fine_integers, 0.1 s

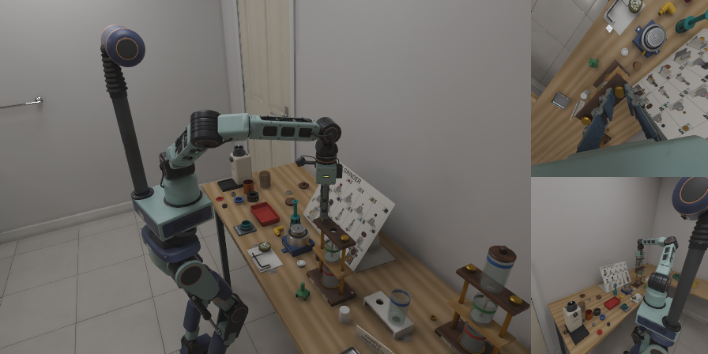R 312 -475 1066, 0 0 -100, 71 71 0, 24. Base. Camera -437 -1153 1737, 53 70 -47, 78 -62 -5
31173,-47518,106582,-12044,-28961,-20,2389,0,0,0

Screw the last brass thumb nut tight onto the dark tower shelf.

31270,-47494,105482,-12043,-28959,-35,1315,-6,-17,0
